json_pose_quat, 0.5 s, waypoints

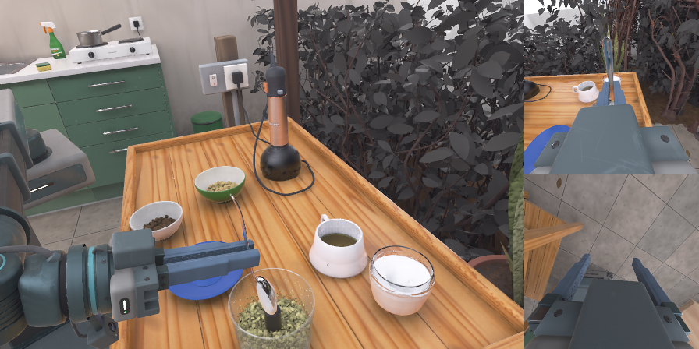R 793 -170 22, 0 0 -100, 0 -100 0, 80. L 769 296 213, 34 92 -20, 94 -35 0, 7. Camera 1007 131 475, -67 56 -49, 67 73 -8
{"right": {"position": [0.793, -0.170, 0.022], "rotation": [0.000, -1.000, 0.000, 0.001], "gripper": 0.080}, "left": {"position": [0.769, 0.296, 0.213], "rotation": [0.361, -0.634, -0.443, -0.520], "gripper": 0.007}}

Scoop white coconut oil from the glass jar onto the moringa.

{"right": {"position": [0.793, -0.170, 0.024]}, "left": {"position": [0.769, 0.296, 0.214], "gripper": 0.000}}
